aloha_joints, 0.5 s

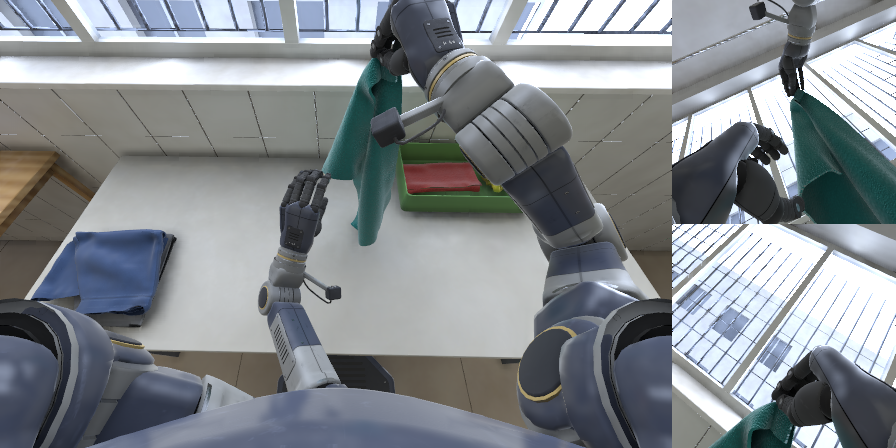R joints 36 68 -54 128 18 -70 47, 507 -66 1312, 78 29 -56, 52 19 83, 0, tips 12 46 122, 21 48 125, 2 51 127, -13 47 121, -27 49 109. L joints 75 -56 -42 106 100 -74 -135, 436 24 1082, 94 -34 -9, -8 4 -100, 57, tips 15 -11 124, 21 -83 125, 4 -83 125, -13 -83 122, -27 -86 110. Torso joints 638. Base. Head 0 58. Camera 102 -2 1485, 53 0 -85, 0 -100 0
[1.304, -0.970, -0.737, 1.856, 1.752, -1.298, -2.360, 0.59, 0.015, -0.011, 0.124, 0.021, -0.083, 0.125, 0.004, -0.083, 0.125, -0.013, -0.083, 0.122, -0.027, -0.086, 0.110, 0.637, 1.194, -0.941, 2.232, 0.307, -1.216, 0.822, 0.00, 0.012, 0.046, 0.122, 0.021, 0.048, 0.125, 0.002, 0.051, 0.127, -0.013, 0.047, 0.121, -0.027, 0.049, 0.109, 0.638, 0.000, 0.000, 0.000, 0.000, 1.011]

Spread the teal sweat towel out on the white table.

[1.412, -0.993, -0.842, 1.534, 1.934, -1.462, -2.757, 0.59, 0.015, -0.011, 0.124, 0.021, -0.082, 0.125, 0.004, -0.083, 0.125, -0.013, -0.084, 0.122, -0.027, -0.086, 0.109, 0.635, 1.196, -0.940, 2.233, 0.308, -1.219, 0.823, 0.00, 0.019, 0.071, 0.109, 0.019, 0.030, 0.116, 0.004, 0.041, 0.120, -0.013, 0.047, 0.121, -0.027, 0.049, 0.109, 0.638, 0.000, 0.000, 0.000, 0.001, 1.011]
